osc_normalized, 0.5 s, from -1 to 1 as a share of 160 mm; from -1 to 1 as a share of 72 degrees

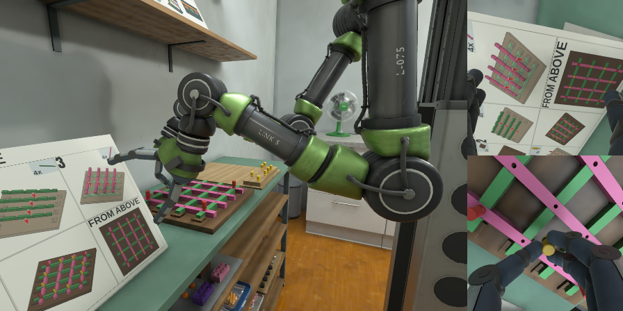R 575 60 88, -6 -7 -100, -66 -74 9, 2, tips 0 -10 145, 12 10 146, -12 8 147. L 471 302 166, 81 17 -56, -55 -12 -83, 126, tips 0 75 145, 12 -74 147, -12 -74 147. Base. Camera 100 659 336, 40 -89 -21, -91 -41 0

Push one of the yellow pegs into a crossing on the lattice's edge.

[0.048, 0.116, -0.071, 0.000, 0.002, 0.005, 1.00, 0.000, -0.012, 0.004, 0.000, 0.011, 0.004, 0.000, 0.010, 0.001, 0.000, 0.002, -0.001, 0.000, 0.000, 0.000, -1.00, 0.000, 0.000, 0.000, 0.000, 0.000, 0.000, 0.000, 0.000, 0.000, 0.000, 0.000, 0.000]
